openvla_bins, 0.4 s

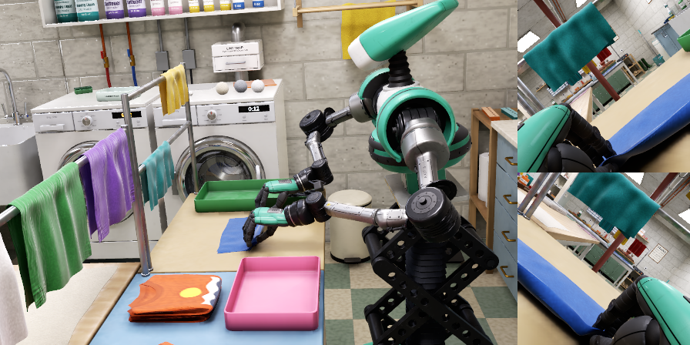R 14 127 1841, -46 86 21, -88 -42 -20, 0, tips 15 38 124, 20 52 126, 4 51 125, -12 48 120, -28 49 109. L -18 184 1646, -46 79 40, 85 53 -8, 0, tips 17 -37 124, 21 -52 126, 4 -50 126, -12 -46 121, -28 -49 109. Base. Camera 675, -8 -95 -29

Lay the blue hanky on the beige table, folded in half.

129 128 128 128 128 128 1 128 128 128 128 128 128 128 128 128 128 128 128 128 128 128 130 129 128 129 128 129 1 128 128 128 128 128 128 128 128 128 128 128 128 128 128 128 128 128 128
